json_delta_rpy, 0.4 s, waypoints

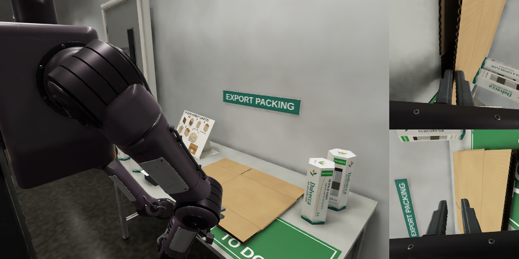R 506 -72 143, 97 -3 -22, -22 -3 -97, 20. L 549 63 28, 85 -30 -43, 45 -2 89, 5. Base. Camera -41 -564 725, 62 72 -32, 75 -66 -3

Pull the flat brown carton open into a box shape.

{"right": {"position": {"x": -0.1, "y": 0.1, "z": 0.1}}, "left": {"position": {"x": 3.8, "y": -0.8, "z": 46.3}, "rotation": {"roll": -0.5, "pitch": -7.5, "yaw": 0.1}, "grip": 0.00}, "base": {"forward": 0.0, "left": 0.2, "turn_left": 0.0}}
